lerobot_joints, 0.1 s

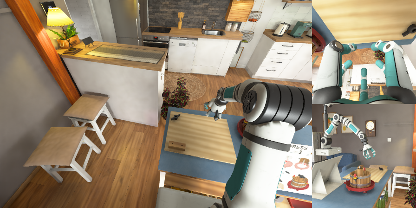R joints 8 31 98 0 27 -35, 712 -88 218, 40 -6 -91, 82 47 33, 68, tips 0 -42 147, 40 -13 147, 25 33 146, -25 34 146, -40 -13 146. Torso joints 726. Base. Camera 24 201 877, 71 13 -69, 18 -98 0
{"j1.pos": 7.7, "j2.pos": 31.3, "j3.pos": 97.9, "j4.pos": -0.3, "j5.pos": 26.8, "j6.pos": -35.1, "grip.pos": 43, "thumb_x.pos": 0.0, "thumb_y.pos": -41.9, "thumb_z.pos": 146.7, "index_x.pos": 40.1, "index_y.pos": -13.1, "index_z.pos": 146.9, "middle_x.pos": 25.0, "middle_y.pos": 33.4, "middle_z.pos": 146.1, "ring_x.pos": -24.7, "ring_y.pos": 34.0, "ring_z.pos": 146.3, "little_x.pos": -39.8, "little_y.pos": -13.0, "little_z.pos": 146.3, "t1.pos": 726.1, "forward.pos": 0.0, "left.pos": 0.0, "turn_left.pos": 0.0}

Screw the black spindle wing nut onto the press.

{"j1.pos": 6.9, "j2.pos": 32.1, "j3.pos": 97.1, "j4.pos": 2.7, "j5.pos": 27.2, "j6.pos": -40.6, "grip.pos": 43, "thumb_x.pos": 0.0, "thumb_y.pos": -41.4, "thumb_z.pos": 146.7, "index_x.pos": 40.0, "index_y.pos": -13.0, "index_z.pos": 147.0, "middle_x.pos": 24.8, "middle_y.pos": 33.2, "middle_z.pos": 146.1, "ring_x.pos": -24.9, "ring_y.pos": 34.1, "ring_z.pos": 146.3, "little_x.pos": -39.0, "little_y.pos": -12.5, "little_z.pos": 146.6, "t1.pos": 726.0, "forward.pos": 0.0, "left.pos": -0.3, "turn_left.pos": 0.0}
